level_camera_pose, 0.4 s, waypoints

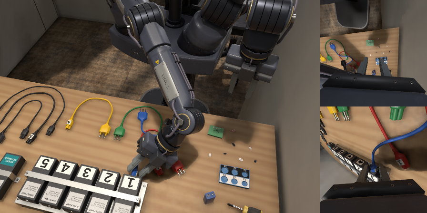R -68 697 318, -64 72 -28, 77 62 -18, 31. L 213 496 453, 0 100 1, 91 0 -42, 34. Camera 739, 0 78 63, 100 0 0
R483674329436572472577562482031 L553624363500600501591500458034

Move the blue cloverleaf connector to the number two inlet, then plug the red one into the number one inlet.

R482675329436572472577562482028
